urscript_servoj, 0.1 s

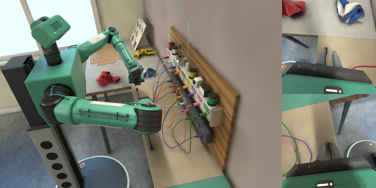R joints 91 27 -120 114 -102 98 0, 460 -207 46, 0 -58 -82, -100 0 0, 24. L joints 96 52 -124 122 63 -96 158, 470 371 67, 7 57 -82, 99 -11 0, 24. Torso joints 631. Base. Camera 378 -1018 913, 6 83 -56, 98 -15 -10
servoj([1.5954, 0.4707, -2.0938, 1.9915, -1.7833, 1.7098, -0.0075]) # right
rq_move(198) # right
servoj([1.6779, 0.9138, -2.1591, 2.1255, 1.0917, -1.6766, 2.7530]) # left
rq_move(200) # left
set_torso([0.631])
set_base([0.000, 0.000, 0.0000])

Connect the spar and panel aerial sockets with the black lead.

servoj([1.5913, 0.4692, -2.0961, 1.9878, -1.7878, 1.7067, -0.0069]) # right
servoj([1.6300, 0.9130, -2.1531, 2.0905, 1.1071, -1.6736, 2.8272]) # left
set_torso([0.634])
